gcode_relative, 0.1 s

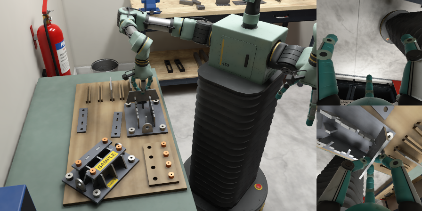R 392 -294 986, -3 -7 -100, -64 -76 7, 11, tips 0 -5 146, 14 11 147, -14 11 147. L 334 360 1186, 0 0 -100, 0 -100 0, 142, tips 0 82 147, 71 -41 147, -71 -41 147. Base. Camera 1208 510 1753, -61 -53 -60, -65 76 -1

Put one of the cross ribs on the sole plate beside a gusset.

T1 G91 G1 X-0.2 Y0.3 Z-0.6 A0.0 B0.0 C0.0 S8.9
